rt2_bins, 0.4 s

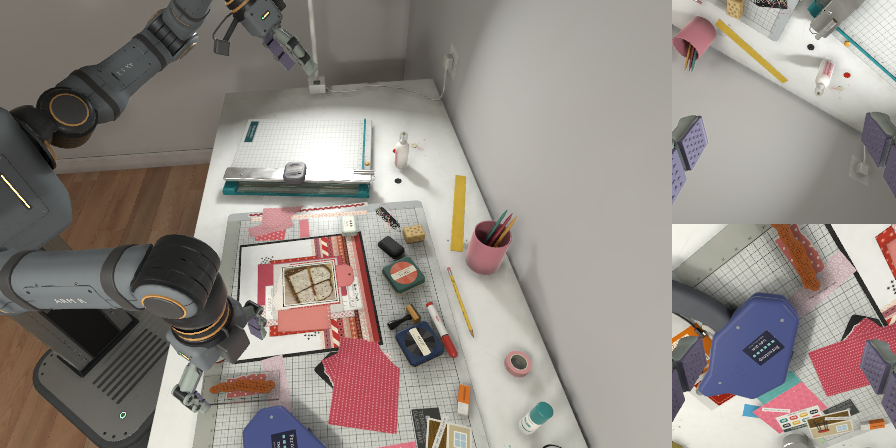R 631 31 189, 0 0 -100, 0 100 0, 106. L 434 513 353, 48 26 -84, -82 46 -33, 106. Camera 890 -70 743, -37 54 -75, 85 53 -4

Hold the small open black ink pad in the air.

0 128 128 128 128 128 128 0 198 136 56 15 127 233 0
